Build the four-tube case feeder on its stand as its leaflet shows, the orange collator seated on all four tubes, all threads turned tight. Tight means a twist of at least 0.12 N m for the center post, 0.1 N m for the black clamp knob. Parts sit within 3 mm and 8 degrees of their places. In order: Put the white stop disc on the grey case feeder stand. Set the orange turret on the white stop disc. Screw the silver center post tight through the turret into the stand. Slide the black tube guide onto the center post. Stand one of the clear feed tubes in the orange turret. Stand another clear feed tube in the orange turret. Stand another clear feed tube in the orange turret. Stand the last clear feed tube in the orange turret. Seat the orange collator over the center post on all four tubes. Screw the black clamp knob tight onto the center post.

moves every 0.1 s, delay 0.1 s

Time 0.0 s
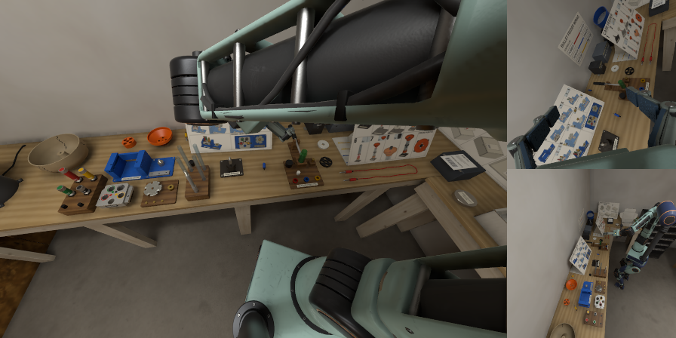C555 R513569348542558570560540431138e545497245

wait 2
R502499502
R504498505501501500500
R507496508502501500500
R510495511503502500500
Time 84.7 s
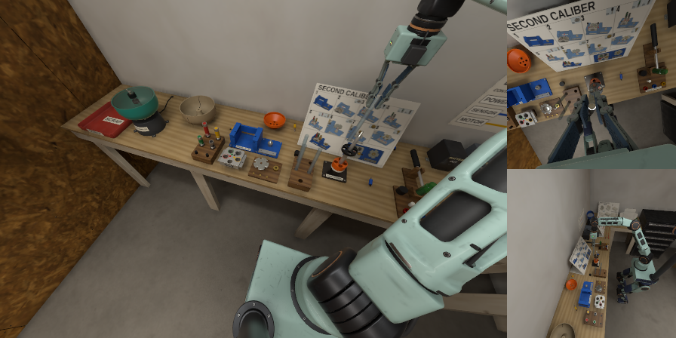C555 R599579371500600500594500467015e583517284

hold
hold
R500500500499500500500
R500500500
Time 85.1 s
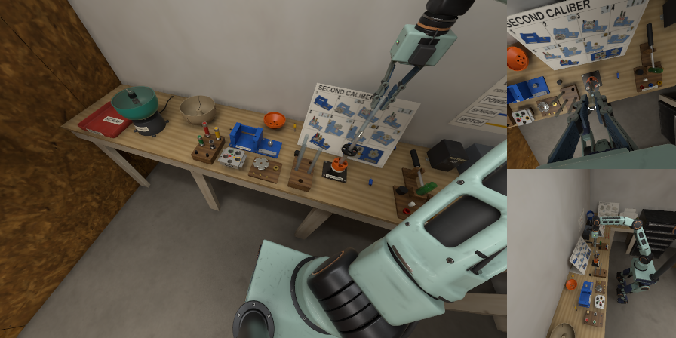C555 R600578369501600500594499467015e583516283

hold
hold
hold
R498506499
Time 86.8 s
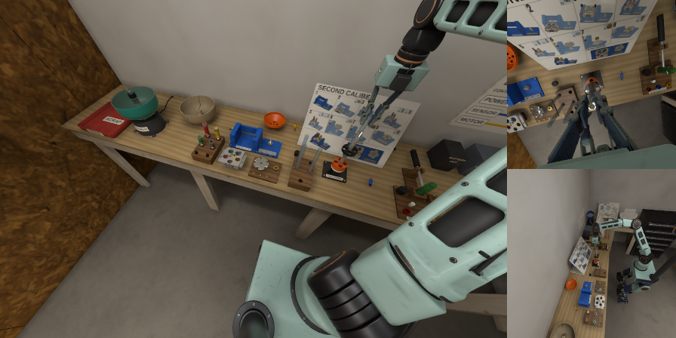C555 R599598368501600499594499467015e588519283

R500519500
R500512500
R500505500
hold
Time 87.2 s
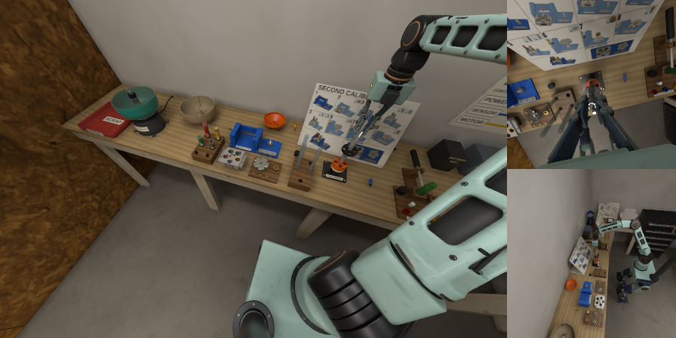C555 R599605368501600499594499467015e589520283

hold
R500507500
R500513500
R500514500
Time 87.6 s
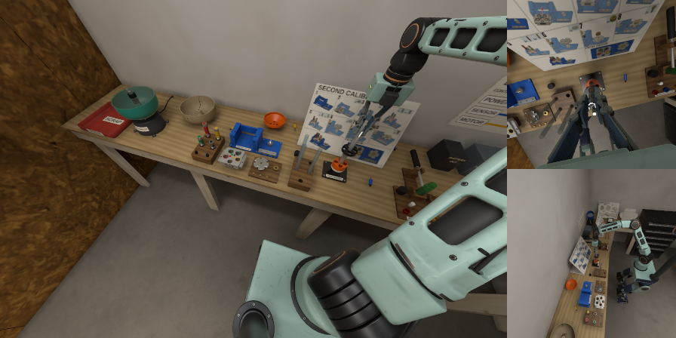C555 R599607369501600500594499467015e589520284

R500509500
R500504499
R500501500
hold
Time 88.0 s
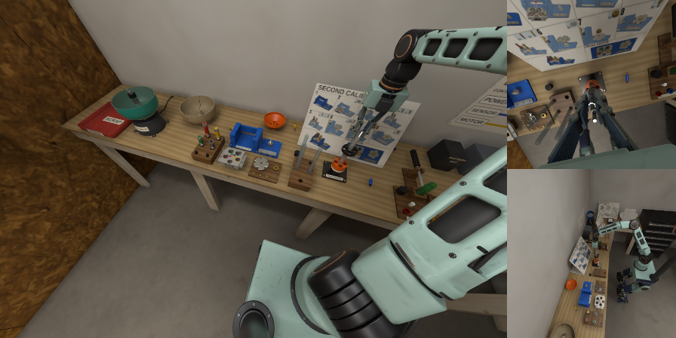C555 R599611368501600500594499467015e590521284

hold
R500500500500500500511
hold
R500500500
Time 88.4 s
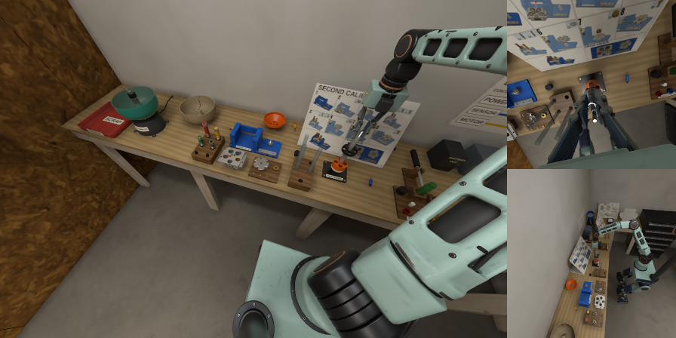C555 R599611368501600499594499467023e590521284

hold
hold
hold
R500486500
R500470500
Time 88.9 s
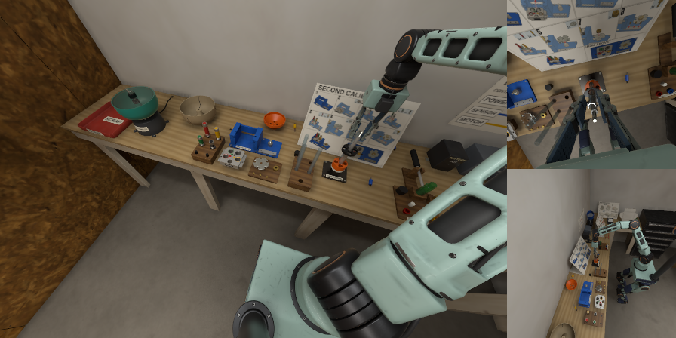C555 R599608368501600499594499467026e589520284

R500457500
R497454499500501500500
R483464494500509500500
R466478488500517500508
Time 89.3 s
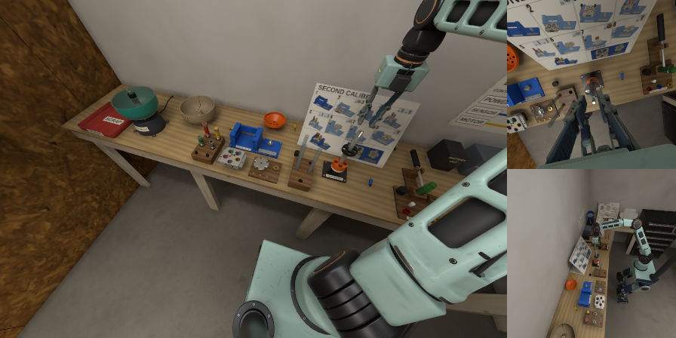C555 R596590367501600500592500462026e583515281

R455491484499522500500
R451499483499525501500
R453512484500524501500
R459524486500520500500
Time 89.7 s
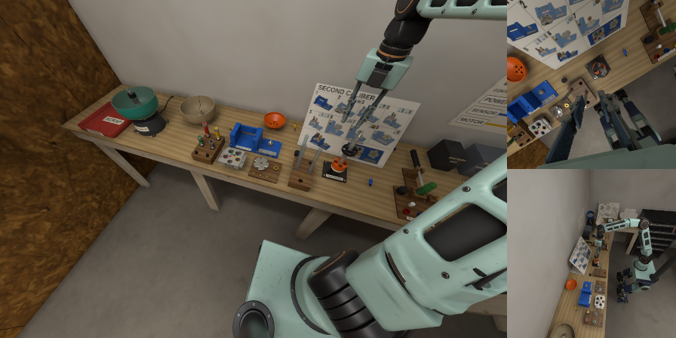C555 R576590361501600500574500432034e571506274

R470535489500515501500
R478542492500511501500
R485535495500508501500
R490523497500505501500
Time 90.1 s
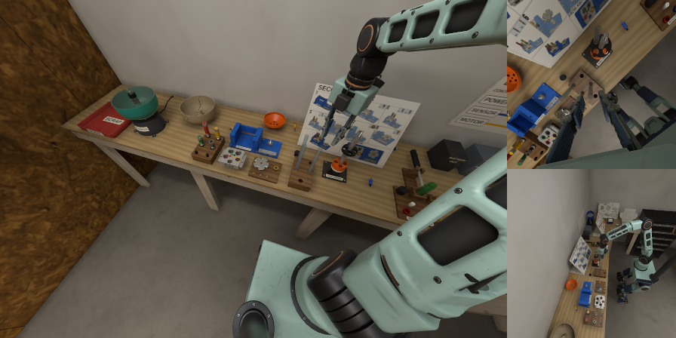C555 R565606357500600500560500420034e568505275

R495512498
R499504499
R500500500500500500500
hold
R500501500
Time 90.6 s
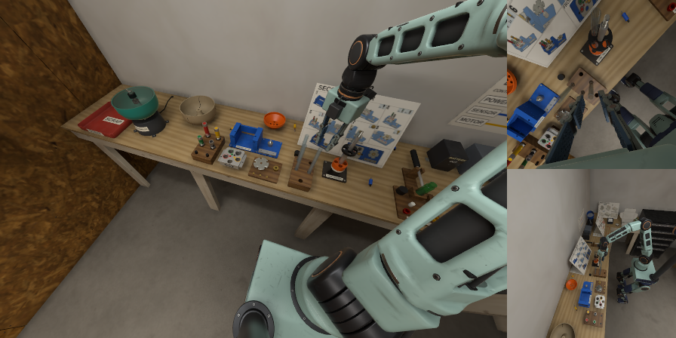C555 R564609356500600500558500419034e568506276

R499508501
R498516501
R499522501e510506508
R500524500
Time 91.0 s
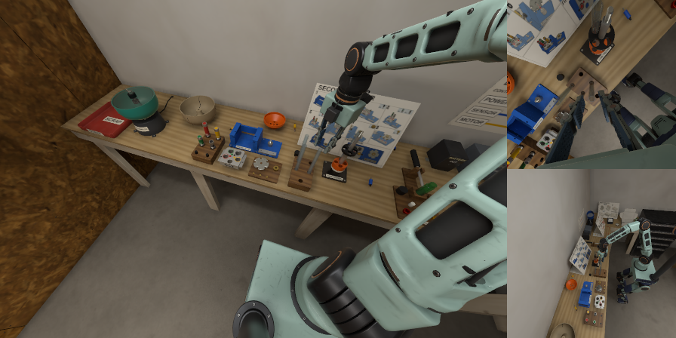C555 R564615357500600500559500419034e570508278

R500520500
R499513500
R500507499
hold
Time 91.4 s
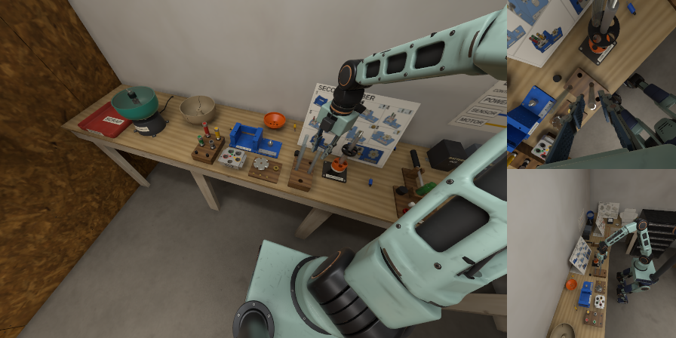C555 R564622357500600500558500419034e572509281

hold
R500500500500500500466
R500500500
hold
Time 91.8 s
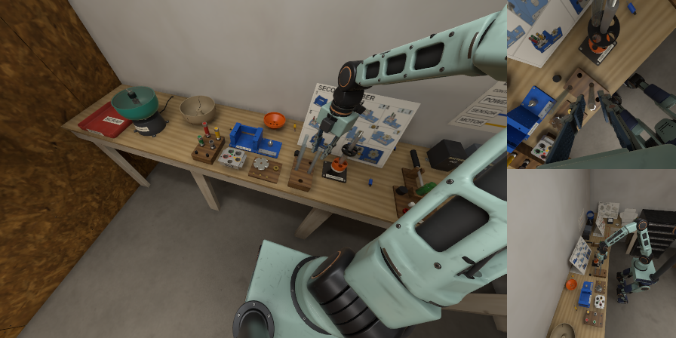C555 R564622357500600500558500419021e572509281

hold
hold
hold
hold
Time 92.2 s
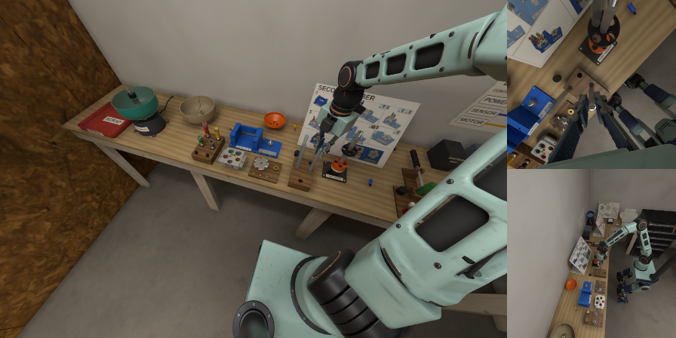C555 R564622357500600500558500419015e572509281

hold
R500486500
R500470500
R500456500
R502452500500501500500
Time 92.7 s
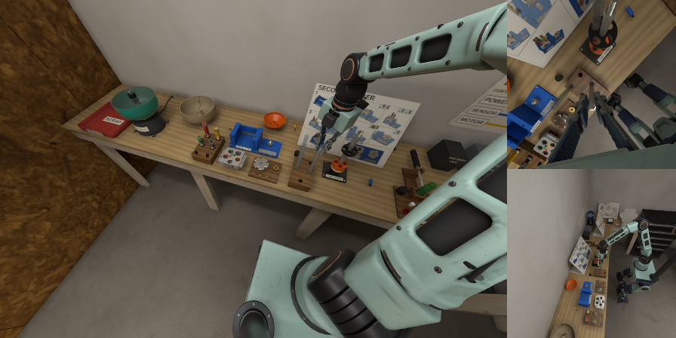C555 R564613357500600500559500419014e569506276

R513454497500506500500
R525461494499513500500
R538471491499519500500
R546480489499523500500
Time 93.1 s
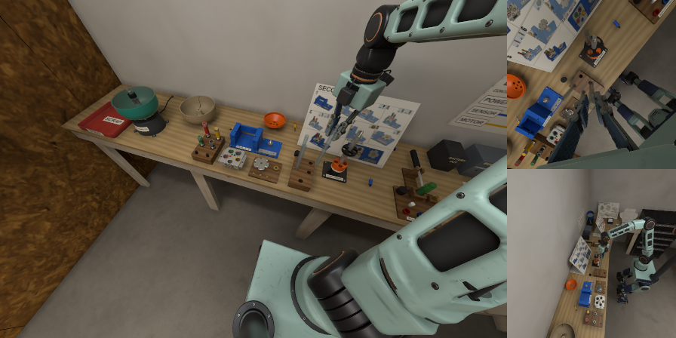C555 R571594355500600500547500412014e564503270

R551483487500525500500
R551484488500525500500
R550483493499525500500
R547484501499525500500
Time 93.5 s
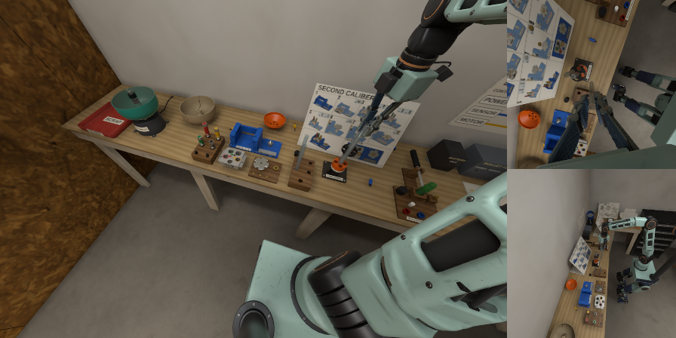C555 R593586350499600500512501401014e568503268

R536485516500525499500
R522485527500524499500
R504488527499518499500
R493492521500512499500
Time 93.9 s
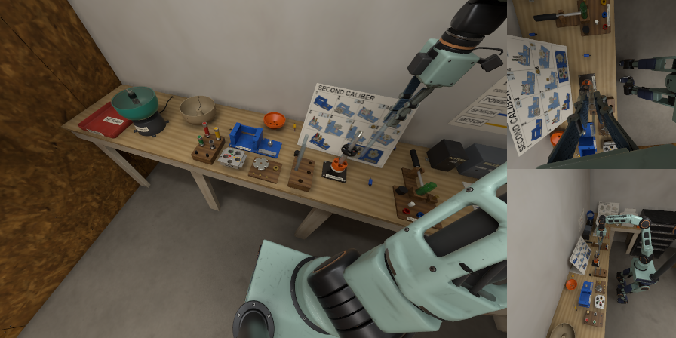C555 R606579357499600500476500403014e575509277

R492496511501506499500
R497498503501502500500
hold
hold
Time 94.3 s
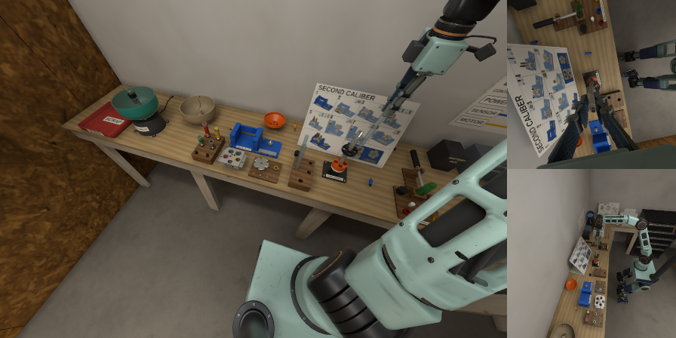C555 R604578361500600500468500405014e575509278

R497507502
R495513503
R496514502
R499510500
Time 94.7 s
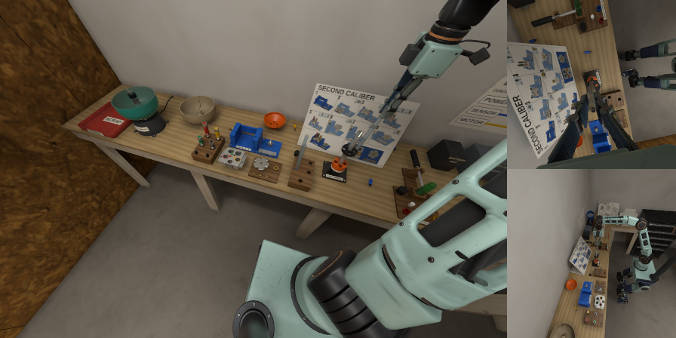C555 R602581362500600500468500405014e575509279

R500505499
hold
R500500500
hold
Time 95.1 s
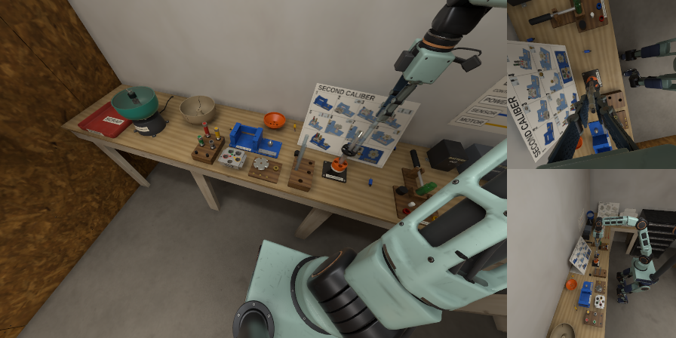C555 R602583362500600500468500405014e575509279

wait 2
R500510500e505503500
R500520500
R501525500
R500526500
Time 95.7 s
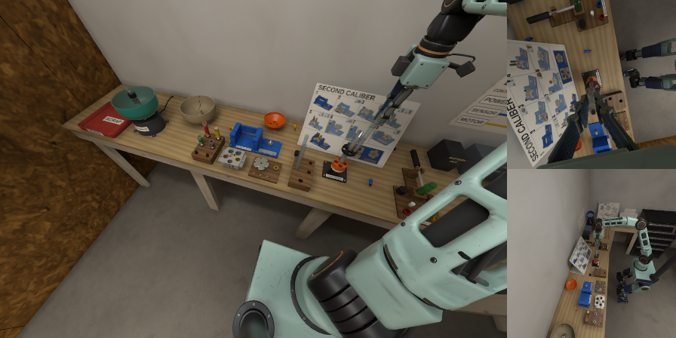C555 R602589362500600500468500405014e576510279

R500528500
R500526500500500500500
R500521500
R500516500
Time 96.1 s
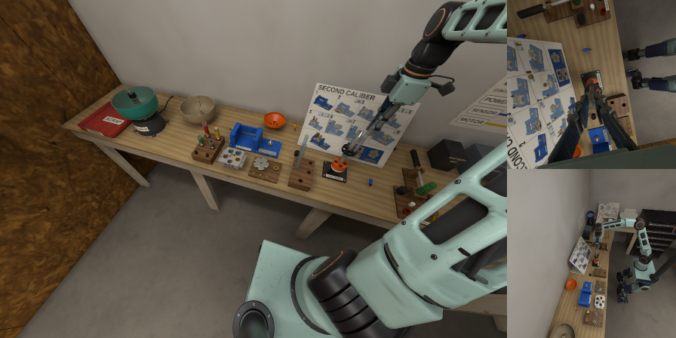C555 R602601362499600500468500405014e578512280

R500512500
R499509500
R500504500
R500501500
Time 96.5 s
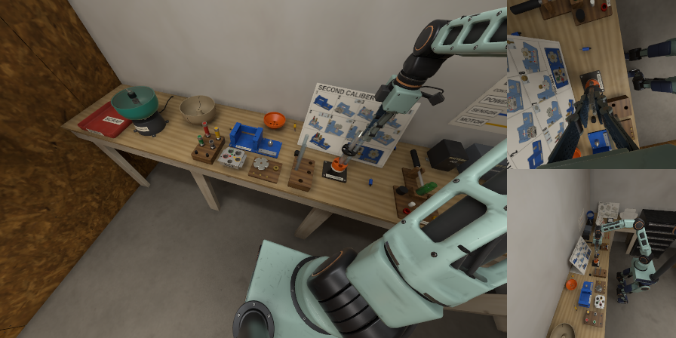C555 R602605362500600500468500405014e579513281

hold
hold
R500506500
R500513500
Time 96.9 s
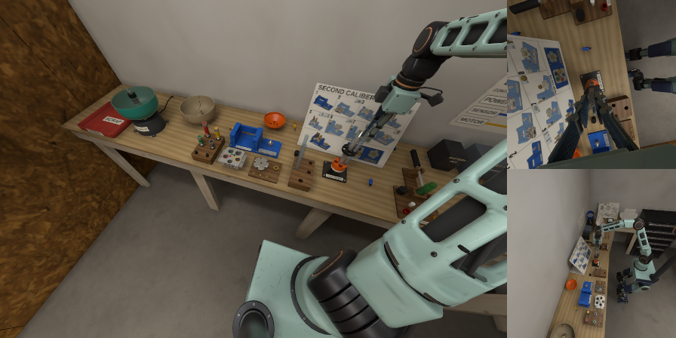C555 R603606362500600500468500405014e580513281

R500514500
R500509500
R500504500
hold
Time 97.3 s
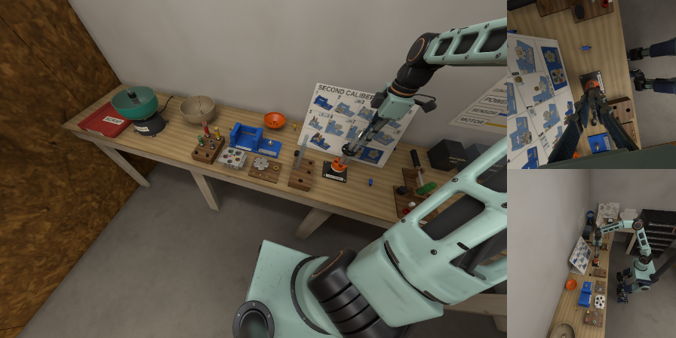C555 R603611362500600500468500405014e580514282

hold
R500501500500500500511
hold
hold
hold
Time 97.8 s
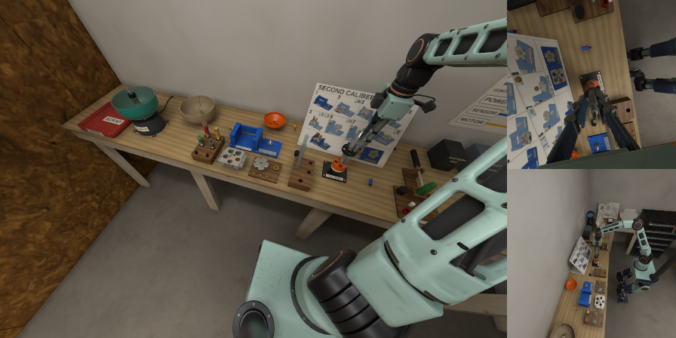C555 R602611362500600500468500405026e580514282

R500500500
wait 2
R500486500
R500471500
R500458500
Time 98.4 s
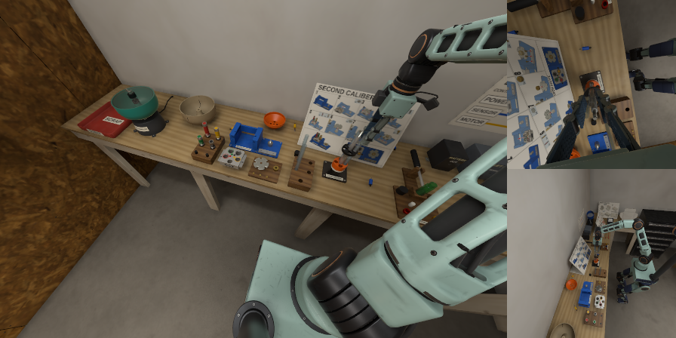C555 R602605362500600500468500405026e579512281

R497454501500501500500
R482463505499506500500
R465476509499511500508
R453489511499514500500
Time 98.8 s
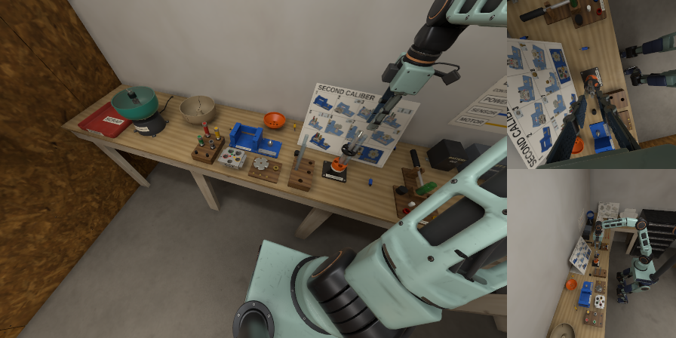C555 R595589364500600500460500408028e573509280

R449497511500515500500
R448501512500516500500
R449504512500516500500
R453515511500515501500e491501510
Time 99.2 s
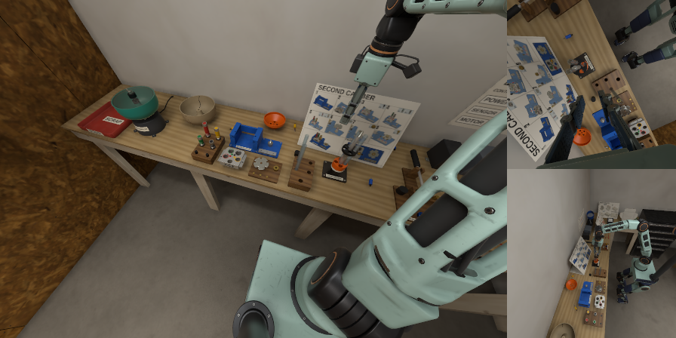C555 R573589369501600500440500420034e565507283

R459527510500512501500e496504512
R469536508500510500500
R474540506500508500500
R481533504501506501500
